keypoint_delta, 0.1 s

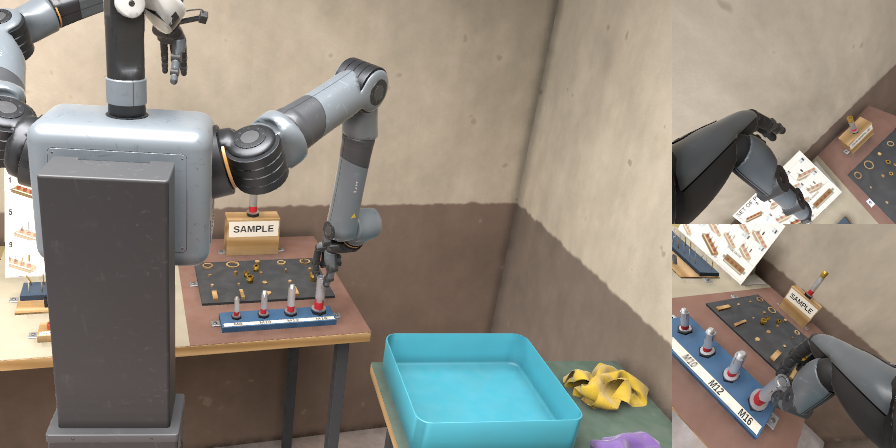R 35 770 1509, -8 100 -2, -47 -2 88, 9, tips 16 29 123, 25 63 125, 6 45 64, -14 43 57. L -367 319 1664, 0 100 0, 11 0 -99, 96, tips 17 13 122, 29 -106 123, 6 -107 125, -18 -107 121. Camera 875, 3 38 92, 100 -9 0

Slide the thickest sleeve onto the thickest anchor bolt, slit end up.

R500503500496500508504501493t502508499i499492497m500500500r500500500 L499504500
